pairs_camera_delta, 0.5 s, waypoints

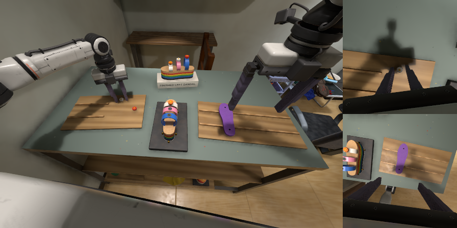R 249 -23 367, 0 62 79, 100 4 -3, 128. L -254 -78 632, 0 62 78, 95 -24 19, 39. Base. Head 10 52. Camera 469, 0 -62 -78

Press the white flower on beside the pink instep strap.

L: position x=+0 y=-1 z=-1 grip=-39 | head pan=-0.1 tilt=+0.0
